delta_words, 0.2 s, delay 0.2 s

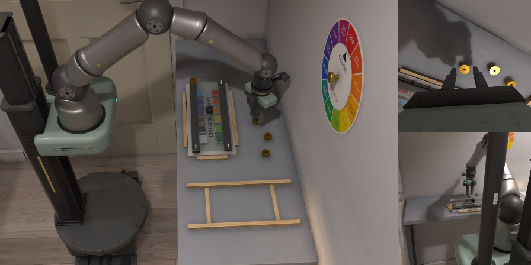R 198 1066 1003, 0 100 0, 53 0 -85, 40. Base. Camera 1103, 0 75 66, 100 0 0

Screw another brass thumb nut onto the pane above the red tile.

R left 1 down 21 B500500500
